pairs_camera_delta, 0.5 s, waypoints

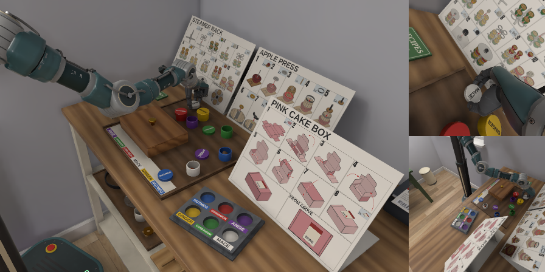R -41 -137 1476, 0 80 60, 45 -54 71, 42, tips 15 16 124, 24 73 126, 6 72 125, -10 40 61, -21 40 55. Base. Camera 812, 1 -80 -60

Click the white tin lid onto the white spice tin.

position x=+1 y=-9 z=-120 rotation rx=+0.1 ry=+2.7 rz=+2.1 grip=-15 thumb thumb_x=+2 thumb_y=+22 thumb_z=-4 index index_x=-2 index_y=-12 index_z=-2 middle middle_x=+0 middle_y=-11 middle_z=-3 ring ring_x=+0 ring_y=+1 ring_z=-3 little little_x=+0 little_y=+1 little_z=-3 | base forward=+0 left=+0 turn_left=+0.0
